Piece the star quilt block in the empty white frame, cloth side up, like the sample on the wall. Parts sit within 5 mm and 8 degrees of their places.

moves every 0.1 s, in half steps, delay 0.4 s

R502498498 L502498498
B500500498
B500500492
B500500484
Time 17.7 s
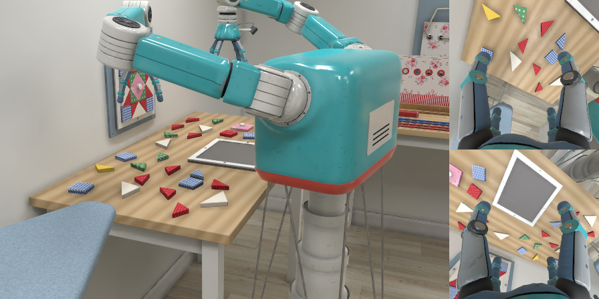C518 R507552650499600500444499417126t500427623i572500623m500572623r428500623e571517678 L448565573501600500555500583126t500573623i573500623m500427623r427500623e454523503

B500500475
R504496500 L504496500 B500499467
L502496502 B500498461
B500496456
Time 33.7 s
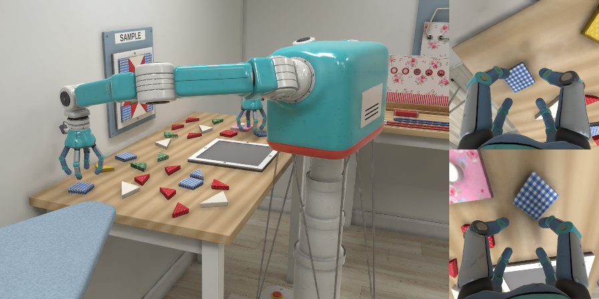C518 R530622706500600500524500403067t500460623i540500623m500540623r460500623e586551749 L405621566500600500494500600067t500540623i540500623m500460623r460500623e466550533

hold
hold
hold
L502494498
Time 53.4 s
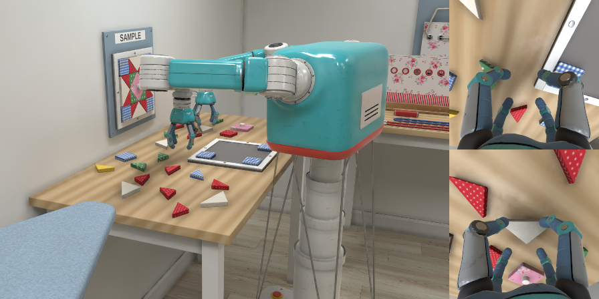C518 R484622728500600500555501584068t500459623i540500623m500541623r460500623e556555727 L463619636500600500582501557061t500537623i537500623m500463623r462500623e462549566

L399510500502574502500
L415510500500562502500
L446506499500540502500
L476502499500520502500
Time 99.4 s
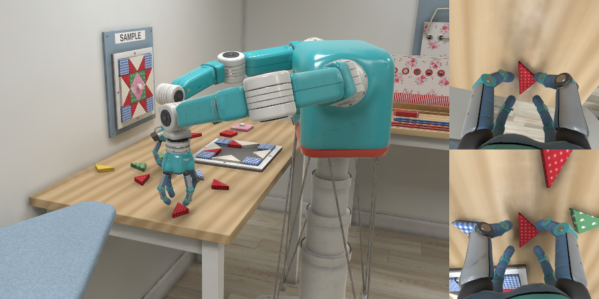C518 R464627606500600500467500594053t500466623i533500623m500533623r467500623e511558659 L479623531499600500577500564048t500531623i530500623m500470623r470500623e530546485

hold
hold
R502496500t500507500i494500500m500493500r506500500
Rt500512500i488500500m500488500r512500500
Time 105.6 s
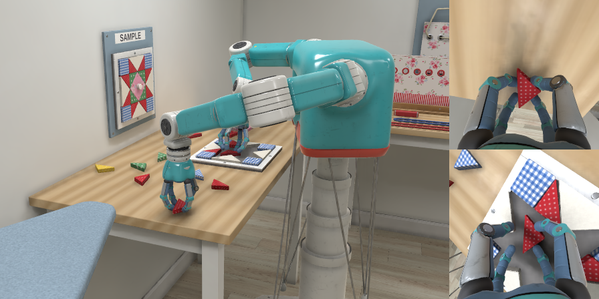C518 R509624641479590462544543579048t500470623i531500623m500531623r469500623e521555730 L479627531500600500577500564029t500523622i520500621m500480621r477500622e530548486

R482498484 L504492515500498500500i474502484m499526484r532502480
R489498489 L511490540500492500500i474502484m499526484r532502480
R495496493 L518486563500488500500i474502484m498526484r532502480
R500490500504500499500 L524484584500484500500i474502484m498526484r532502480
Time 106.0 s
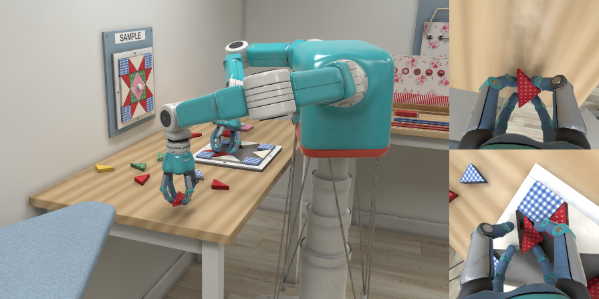C518 R502624635479590462544543579048t500470623i531500623m500531623r469500623e517555725 L479622532500600500577500564029t500523622i520500621m500480621r477500622e530545485

R501482504509500495500 L526484598500482500500i474502484m498526484r532502480
R497480506519498490500 L527484604500480500500i474503484m498526484r532502479
R487480508530494486500 L529486604500480500500i474503484m498526484r532503479
R465482522536486486500 L530490602500480500500i474503484m498526484r532503479
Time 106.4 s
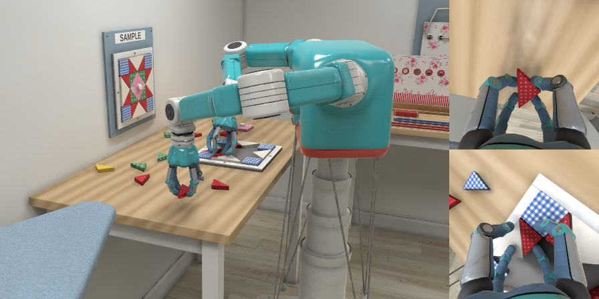C518 R501623634480591464545541580048t500470623i531500623m500531623r469500623e516554723 L483620547500600500570500572029t500523622i520500621m500480621r477500622e525546489

R443486535536476486500 L530492602500480500500i474503484m498526484r532503479e451506570
R425490549532468488500 L527494604500480500500i474503484m498526484r532503479e452504581
R412494560526462489500 L527498604500480500500i474503484m497526484r532503479
R407496565515458494500 L529500604500480500500i474503484m497526484r532503479
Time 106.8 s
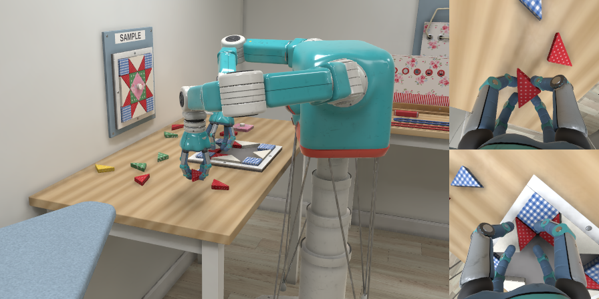C518 R497620637489598482543521588048t500470623i531500623m500531623r469500623e512546716 L488618567501600500560500580029t500523622i520500621m500480621r477500622e514548502

R407498567504458499500 L529500604502480500500i474503485m497526485r532503480
R409502567500460500500 L529502604502480500500i474504485m497526485r532503480
R409506565500460500500 L528506602500480502500i474504485m497526485r532503480
R418510558500462502500 L528508602500480502500t500477487i475504484m497525484r532503479
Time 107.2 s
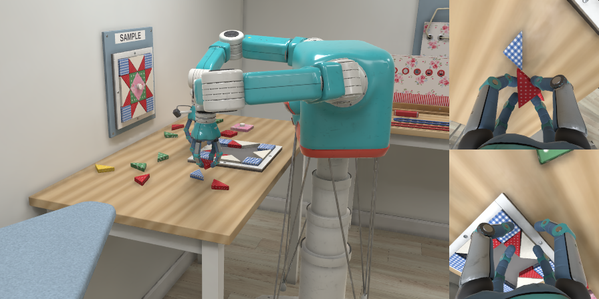C518 R476618652500600499514500599048t500470623i531500623m500531623r469500623e511544712 L495618593501600500545500589029t500523622i520500621m500480621r477500622e505550521

R431510550500468502500 L528510600500480500500i475504485m497525485r532504479
R456506533500478502500 L527510592502482500500i475504485m497525485r532504479
R478502515502488502500 L523510577502486500500t500478488i475504485m497525485r532504479
R491498505 L516506550500490500500i475504485m497525485r532504479
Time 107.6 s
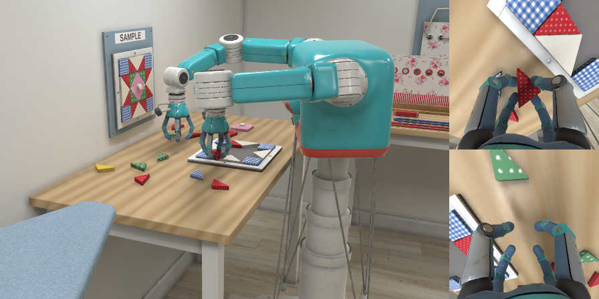C518 R459620665501600499489501599048t500470623i531500623m500531623r469500623e511548712 L500619613500600499533501594029t500523622i520500621m500480621r477500622e500554542

R500498502 L509502525500494500500i475504485m497525485r532504479
R502498500500500500500 L503500508t500477487i475504485m497525485r532504479
Li475504485m497525485r532504479
Li475504485m497525485r532504479
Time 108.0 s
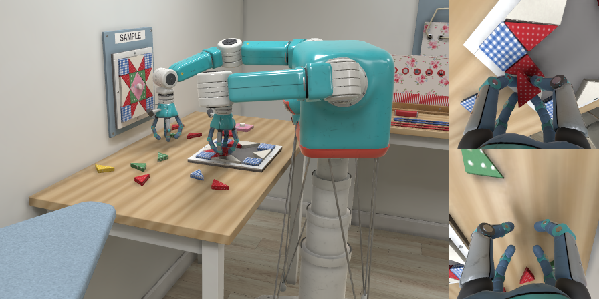C518 R452622670500600500478500598048t500470623i531500623m500531623r469500623e510550709 L505622631501600499522501598029t500523622i520500621m500480621r477500622e502557559

Li475504486m496525486r532504479
Li475505486m496524486r532504479
Li475505486m496524486r532504479 B500500492
Li476505486m496524486r532504479 B500500476
R504496502 Li476505486m496524486r532504479 B500500458
L504496502i476505486m496524486r532504479 B500498446
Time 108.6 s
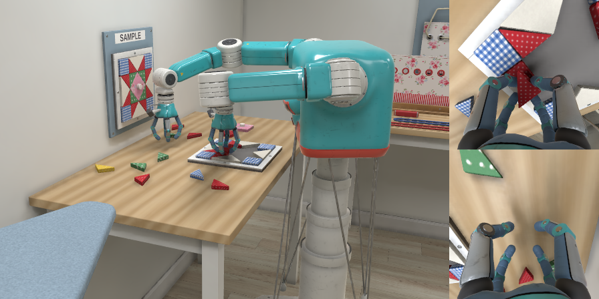C518 R452622670500600500478500598048t500470623i531500623m500531623r469500623e510551710 L505622631501600500521500598029t500523622i520500622m500480622r477500622e502557560

R502498502 L502498502i476505486m496524486r532504479 B500496441
Li476505486m496524486r532505478 B500494441
Li476505486m496524486r532505478 B500492447
Li476505486m496524486r532505479 B500489460
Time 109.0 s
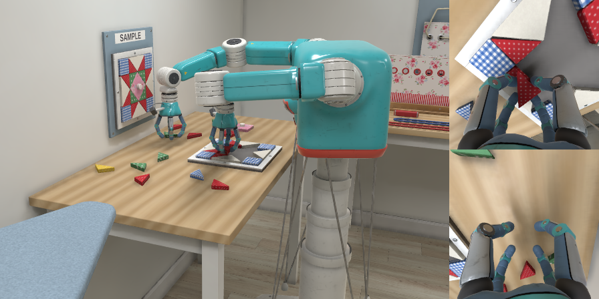C518 R459621684500600500489500599048t500470623i531500623m500531623r469500623e521550717 L508622640500600500532500595029t500523622i520500622m500480622r477500622e496557569

Li476505486m496523486r532505479 B500487475
Li476505486m496523486r532505479
R500496496 L500496498i476505486m496523487r532505479
Li476506486m496523487r532505479
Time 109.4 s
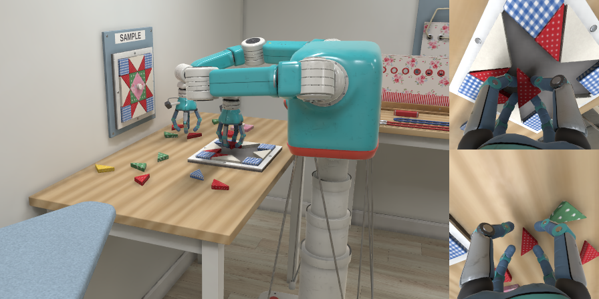C518 R470622701500600500504500600048t500470623i531500623m500531623r469500623e538551726 L512622651500600500546500589029t500523622i520500622m500480621r477500622e489557584

Li476506486m496523487r532505479
Li477506486m495523487r532505479
Li477506487m495523487r532505479
Lt499477487i477506487m495523487r532505479
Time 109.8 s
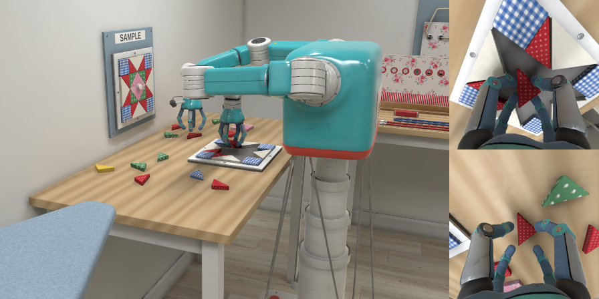C518 R472622704500600500507500600048t500470623i531500623m500531623r469500623e539551726 L512622653500600500548500587029t500523622i520500622m500480621r477500622e488557586

Lt499477487i477506487m495523487r532505479
Lt499477487i477506487m495523487r532505479
L502498498t499477487i477506487m495522488r532505479
R502500500t500497500i503500500m500503500r497500500 L502500500t499477487i477506487m495522488r532506479 B500500500
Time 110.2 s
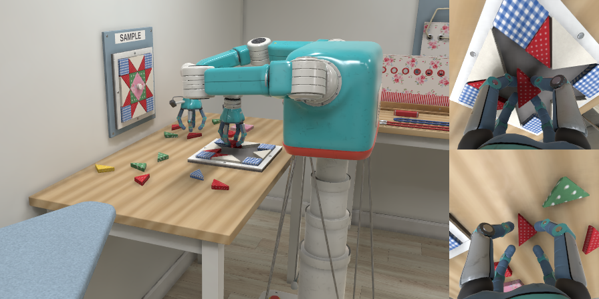C518 R472622704500600500507500600048t500470623i531500623m500531623r469500623e539551726 L512622652500600500548500588029t500523622i520500622m500480621r477500622e488557585

R506514503 L501510504t499477487i477506487m495522488r532506479
R507526507500502500500 L503518508502502500500t499477487i477506487m495522488r532506479
R506528503m500501500 L501520504t499477487i477507487m495522488r532506479
R502526500 L502518500t499477487i477507487m495522488r532506479
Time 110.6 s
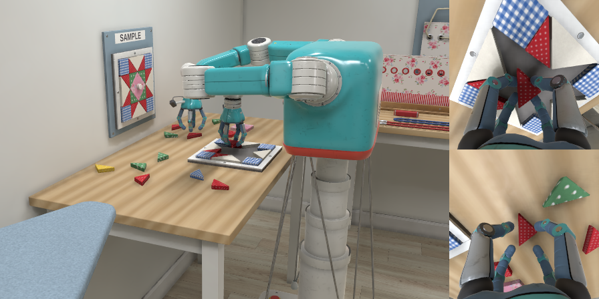C518 R472622704500600500507500600049t500469623i531500623m500531623r469500623e539551726 L512623652500600500548500588029t500523622i520500622m500480621r477500622e488557585

R502516498 L502512498t499477487i477507487m495522488r532506478
R502508500 L502504500t499477487i478507487m495522488r532506478
L502500500t499477487i478507487m495522488r532506479
Lt499477487i478507487m495522488r532506479
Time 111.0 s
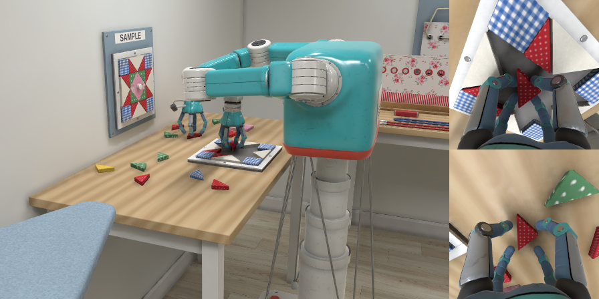C518 R473628705500600500508500600054t500467623i534500623m500534623r466500623e539554726 L512627654500600500549500587029t500523622i520500622m500480622r477500622e489560586

Lt499477487i478507487m494521488r532506479
Lt499477487i478507488m494521489r532506479
Rt500506500i494500500m500494500r507500500 Lt499484492i485502493m498514493r523502488
R502498500t500512500i488500500m500488500r513500500 L500496500500500502500t500496499i496501499m499504499r506501498
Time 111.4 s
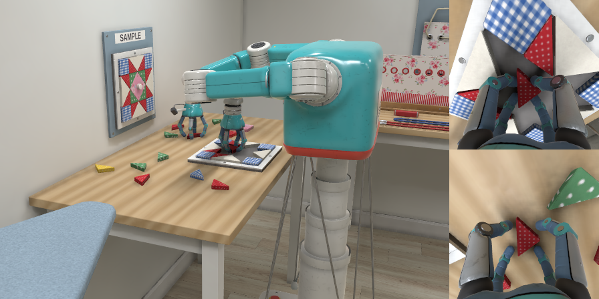C518 R473629705500600500507500600054t500467623i533500623m500534623r466500623e539555726 L512628654500600500549500587029t500523622i520500622m500480621r477500622e489561586

R502496500t500512500i488500500m500488500r513500500 L502496498501500504500t500501500i501500500m500499500r499500500
Rt500502499i495500499m500496499r504500499 L502494498503500506500t500502500i502500500m500498500r498500500
Rt500508496i488500495m500488495r513500494 L502492498505500511500t500503500i503500500m500497500r498500500
Rt500517492i476500488m500476488r524500487 L504490499508500515500t500503500i504500500m500496500r497500500
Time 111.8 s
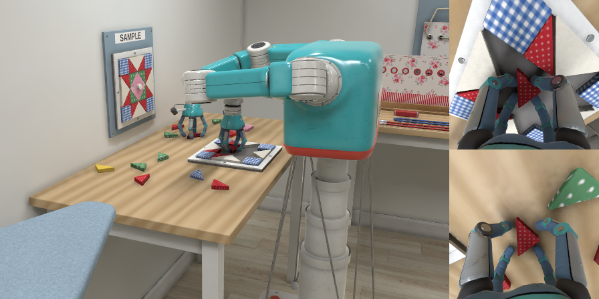C518 R473629705500600500507500600049t500470623i532500623m500532623r469500624e539555726 L512628654500600500549500587029t500523622i520500622m500480622r477500622e489560586

Rt500524487i467500479m500467479r533500479 L504488497513500522500t500503500
Rt500520489m500467480r529500482 L503488492517500528500i505500500m500495500
Ri466500479m500466479r527500483 L503488492518500532500i505500500m500495500r498500500
Rm500467480 L503488490518500532500t500502501i504500501m500496501
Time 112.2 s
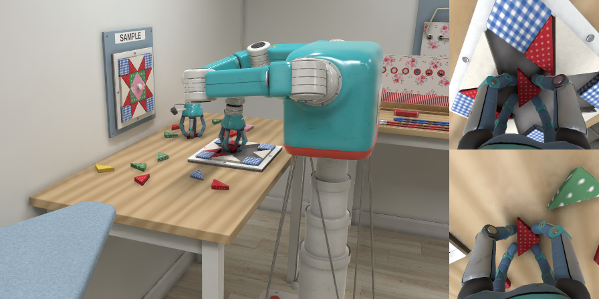C518 R473629705500600500508500600032t500478622i524500622m500524622r478500622e539555726 L512627653494600503549500587036t500526622i523500622m500477622r474500622e489559586

R502492500m501467480r526501483 L501490494517498528500i503500501m500497501r498500501
R502482498t500517491i466501479m501467480r526501484 L491494507510498517500m500498501
R500472498i466501479m501467480r526501484 L483496520
R500468500i466501479m501467480r526501484 L478496530i501500500
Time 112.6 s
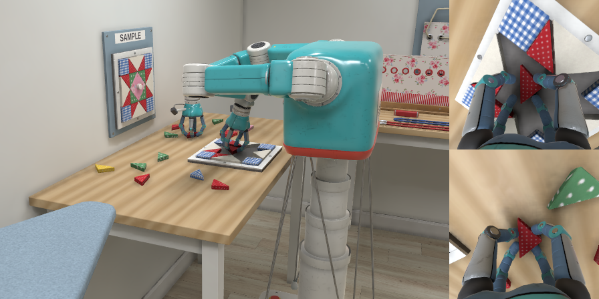C518 R473629705500600500508500600028t500483621i524500622m500524622r482500621e539555726 L512625652469594517549500587044t500529623i529500622m500472622r471500622e489555586

R502466500i466502479m501467480r526502484 L476498531
R502474500i466502478m502467479r526502483 L476498531
R502484500i466502478m502467479r526502483 L478496530
Ri466502478m502467479r526502483 L481496522
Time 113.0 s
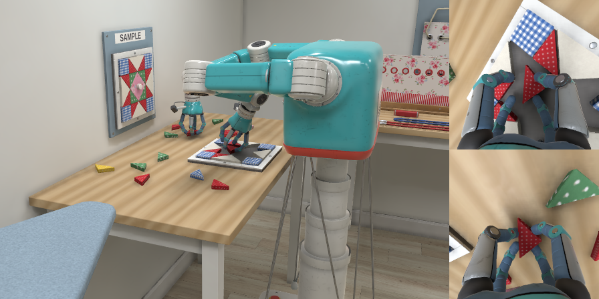C518 R473626705500600500508500600028t500482621i524500622m500524622r482500621e540552727 L509624655462590521548500588047t500531623i530500623m500470623r469500623e489555588

Ri466503478m502467479r526503483 L486498514
R502496498i466503478m502467479r526503483 L493498509
Ri466503478m503467479r526503483 L498494504498500500500
Ri466503478m503467480r525503484 L502486500497500496500
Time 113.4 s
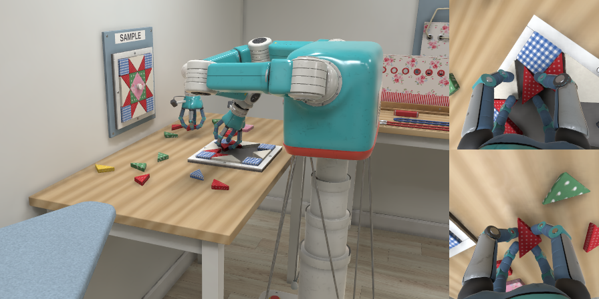C518 R473621705500600500508500600028t500482621i524500622m500524622r482500621e540550727 L503624662462590521548500588047t500531623i531500623m500470623r469500623e491555590

Ri466503478m503467480r525503484 L502480498496500487500
Ri466503477m503466479r525504484 L493478493491494477500
Ri465503477m503466479r525504484 L475480487488482468500
R504496497500504500500t501516491i466504478m503467480r525504485 L445484473489458462500
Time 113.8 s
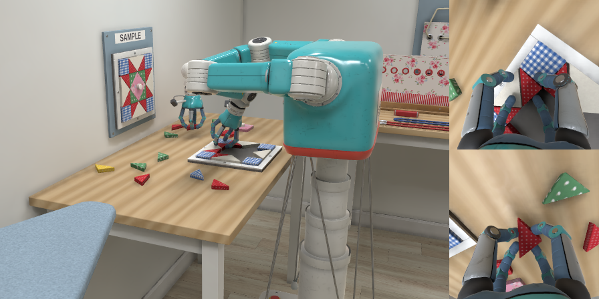C518 R473621705500600500508500600028t500482621i524500622m500524622r482500621e540550727 L502623664464591520548500588047t500531623i531500623m500470623r469500623e491554591

R510494487502510500500t501516491i466504478m503466479r525504485 L414488459493436463500
R519492474502520500500t501516491i466504478m503466479r525504485 L390492446494418467500
R529488461500530500500t501516491i465504477m504466479r525504485 L381498439495408475500
R536488450500538500500t501516491i465504477m504466479r524504485 L379502437498404488500
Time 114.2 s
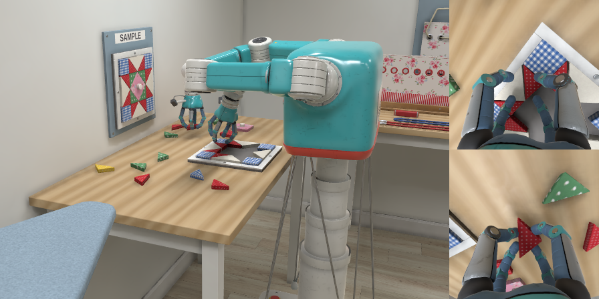C518 R473621705500600500509500600028t500482621i524500622m500524622r482500621e540550727 L496620660483598508533497594047t500531623i531500623m500470623r469500623e489554587

R539488444500542500500t501516491i466504477m504466479r524505485 L385506439499406496500
R541488443500544500500i466504478m504466479r524505486 L396510445500416500500
R541488443500546500500t501516492i466504478m504466479r524505486 L419512456500434502500
R541490443500546500500t501515492i466504478m504466479r524505486 L451506472500460502500
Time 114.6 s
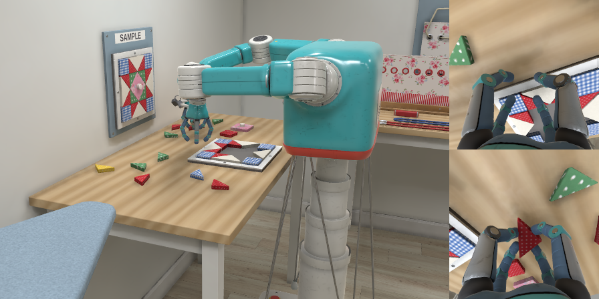C518 R479620697500600500530500596028t500482621i524500622m500524622r482500621e541547729 L471620647500600500466500594047t500531623i531500623m500470623r469500623e485556577

R541492443500546500500t501515492i465504477m504466479r524505486 L477502487500482502500
R543494443500544500500t501515492i465505477m504466479r523505486 L493498495500494502500
R543494443500544498500t501515492i465505477m504466479r523505486 L500498500
R541496443500546498500t501515492i466505477m504466478r523505486
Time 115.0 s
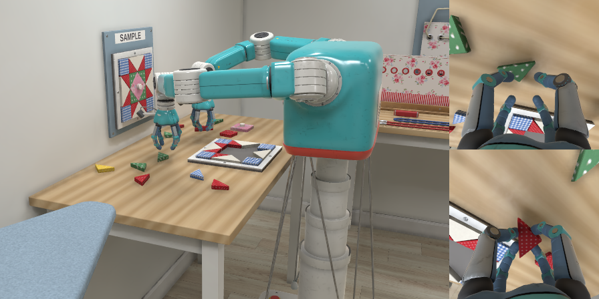C518 R486618686500600500556500583028t500482621i524500622m500524622r482500621e541544729 L453622638501600500426500567047t500531623i531500623m500470623r469500623e484558573

R541498443500546500500t501515492i466505477m504466478r523506486
R541498443500546500500t501515492i466505477m505466478r523506486e485492476
R541500443500546500500t501515492i466505477m505466478r523506486e483490472
R542502441500546500500t501515492i466505477m505466478r523506487e483496472
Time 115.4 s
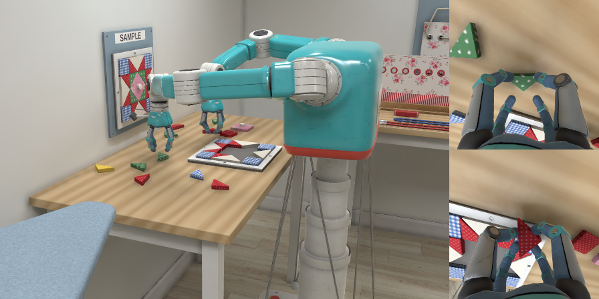C518 R495617673500600500581500559028t500482621i523500622m500524622r482500621e539543726 L451623637500600500423500563047t500531623i531500623m500470623r469500623e484558573

R539502442500546500500t501515492i466505477m505466478r522506487
R541504445500544500500t501514492i466505477m505466478r522506487
R541504443500544500500t501514492i466505477m505466478r522506487
R541506443502546500500t501514492i466506477m505466478r522506487
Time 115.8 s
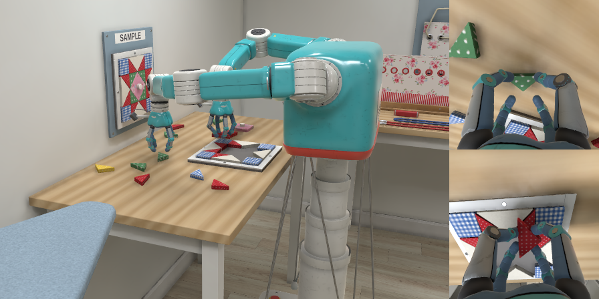C518 R504618660500600500596500528028t500482621i523500622m500524622r482500621e536541720 L451623637500600500423500564047t500531623i531500623m500470623r469500623e484558574

R539506444502544500500t501514492i466506477m505466478r522507487
R536508450500538500500t501514493i466506477m505466478r522507488
R529506461500532500500t501514493i466506477m505466478r522507488
R519502476500520500500t501514493i466506477m505466478r521507488
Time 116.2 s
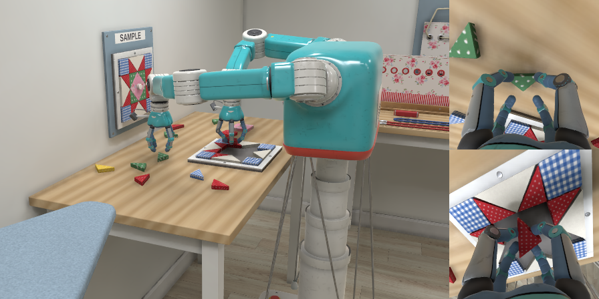C518 R513619647500600500600500494028t500482621i523500622m500524622r482500621e531543712 L451623637500600500423500564047t500531623i531500623m500470623r469500623e484558573

R509500489500508500500t501514493i466506477m505466478r521507488
Rt501514493i466506477m506466478r521507488
R502498498500502500500t501514493i466506477m506466478r521507488
Rt501514493i466506477m506466478r521507488
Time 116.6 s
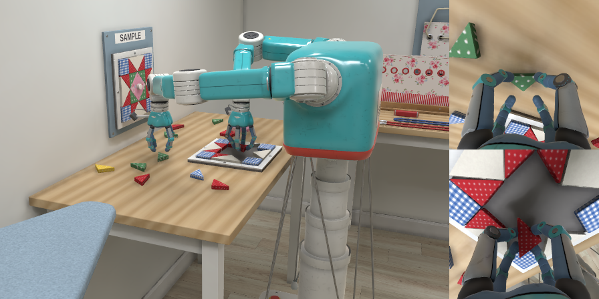C518 R520621637500600500594500467029t500482621i523500622m500524622r482500622e529544705 L451623637500600500423500564047t500531623i531500623m500470623r469500623e484558573

Rt501514493i466506477m506466478r521508488
R500500500t501514493i466506476m506466477r521508488 L502500498t500503500i503500500m500496500r497500500
R498510502t501513493i466506476m506466477r521508488 L502514496500498500500
R496518501500502500500t501513494i466507478m506466478r520508489 L502526496m500497500
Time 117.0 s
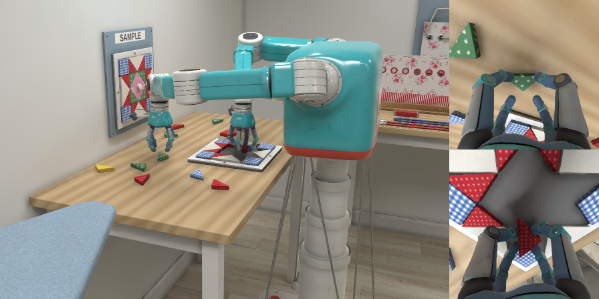C518 R520622636500600500594500465029t500482621i523500622m500524622r482500622e529544704 L451623637500600500423500564047t500531623i531500623m500470623r469500623e484558573

R498520500t501513493i467507478m506466478r520508488 L504530499
R500518500t501513494i467507479m506466478r520508489 L502526498
R502512498t501513493i467507478m506466478r520508489 L502516500
R502506498t501513494i466507478m506466478r520508489 L502508500
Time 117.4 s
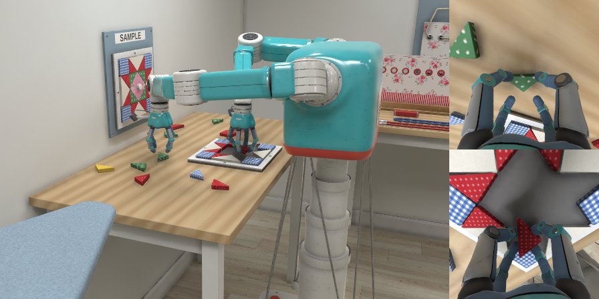C518 R520623637500600500594500465029t500481621i523500622m500524622r482500622e528546704 L451625637500600500422500563052t500533623i533500623m500467623r467500623e484560573

Rt501513493i466507477m506466478r520508489
Rt501513494i466507478m506466478r520508489 L502500498
Rt501513494i467507478m507466478r520509489
Rt501513494i467507478m507466478r520509490
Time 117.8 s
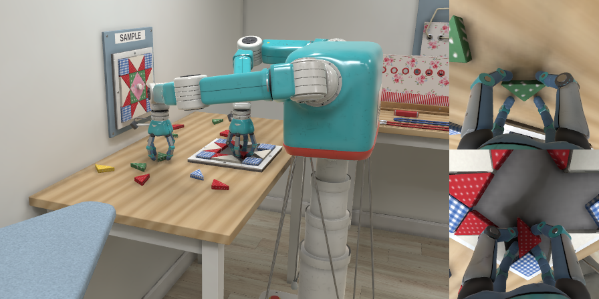C518 R519627636500600500593500465029t500481621i523500622m500524622r482500622e528548704 L452630637500600500422500563053t500533623i533500623m500466623r467500623e485562574

Rt501509496i476503487m502476488r514503494 Lt500494500i494500500m500506500r506500500
R500496500498500502500t500502499i494501498m501494498r503501499 L502496498t500487500i488500500m500512500r512500500
R500496500496500501500t500499500i501500500m500501500r499500500 Lt500487500i488500500m500512500r512500500
R502496500494500501500t500498500i502500500m500502500r498500500 L500496500t500498499i496500499m500504499r504500499
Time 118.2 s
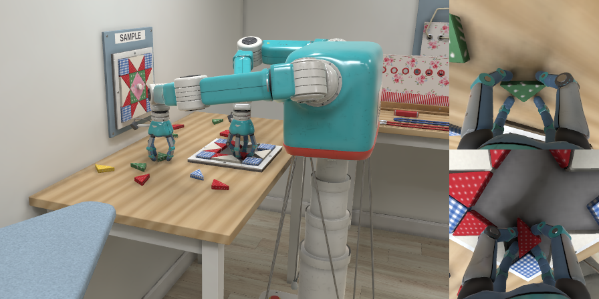C518 R519628637500600500593500464029t500481622i523500622m500524622r482500622e528548704 L452630637500600500422500563053t500533623i533500623m500466623r467500623e485562574

R504494500489500505500t500496500i502500500m500502500r497500500 Lt500492496i488500495m500512495r513500495
R502490502483500508500t500494500i504500500m500504500r493500500 L502496500t500483491i476500487m500524487r525500487
R501488504477500509500t500492501i506500500m500506500r490500500 Lt500476487i467500480m500533480r534500479
R504488502470500510500t500493501i504500500m500504500 Li470500482m500533480
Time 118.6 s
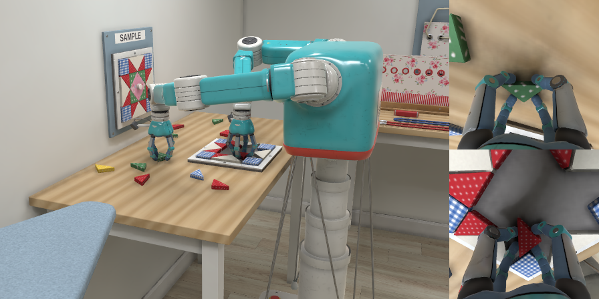C518 R519627637500600498593500464032t500480622i526500622m500526623r480500622e529549705 L452630637500600500422500563033t500522624i524500623m500475623r475500624e485562574

R504486502464498512500m500501501r495500501 Lt500481489i473500483m500534479
R503488504464498514500i500500501 Li474500484m500533480r533500479
R500490500468500512500m500499500 L502492500
R498494488481500506500e514512520 L502484498i474499484r534499479
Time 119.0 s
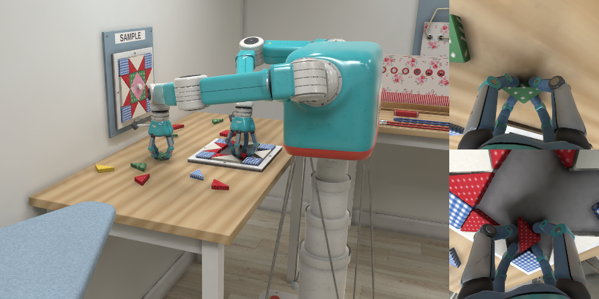C518 R519625637492598480594500465046t500472623i531500623m500531623r472500622e533550715 L452630637500600500422500563028t500518621i519500621m500476622r477500622e485562574

R495496477 L500474498
R494498471 L500466498
R494498471 L502466500i474499484m499533480r533499479
R495498477 L502474500i474498484m499533480r533499479
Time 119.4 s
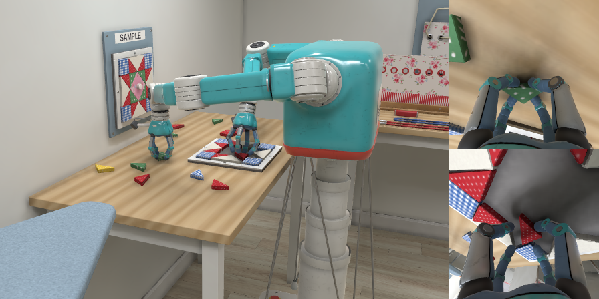C518 R519624637485590460594500465047t500470623i531500623m500531623r470500623e539555726 L452630637500600500422500563028t500518621i519500621m500476622r477500622e484562574

R496498481 L502484498t500482490i474498484m499533480r534498479
R498498488 Li474498484m498533480r534498478
R499494494502500500500 Li474498484m498533480r534498478
R502486500506500499500 Li474498484m498533480r534498478
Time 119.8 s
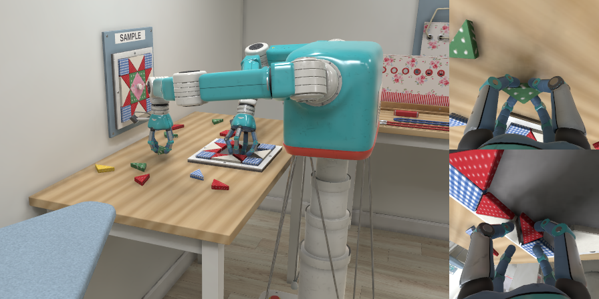C518 R517624631485590459594500466047t500470623i531500623m500530623r470500623e536556721 L452623637500600500422500563028t500518621i519500621m500476622r477500622e484558573

R503480504513500496500 L502496500i474497484m498533480r534498478
R501478510523502491500 L506496501500504500500i474497484m498533480r534497478
R493480523532506488500 L512494501500514500500i474497484m498533480r534497478
R482484550534516484500 L526492505500530500500i474497485m497533480r534497478
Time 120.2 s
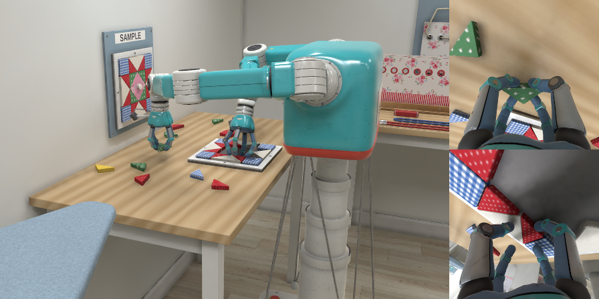C518 R517623629486591460594500465047t500470623i531500623m500530623r470500623e535555719 L452622637500600500422500563028t500518621i519500621m500476622r477500622e484558573

R472488579534526484500 L539490509500544500500i474497485m497533480r534497478
R465488606530532486500e513462524 L549488512500556500500i474497485m497534480r534497478
R463490620524536489500 L553488513500562500500i475497484m497534479r534497477
R462490626513538494500 L555490513500564500500i475496484m497534479r534497477
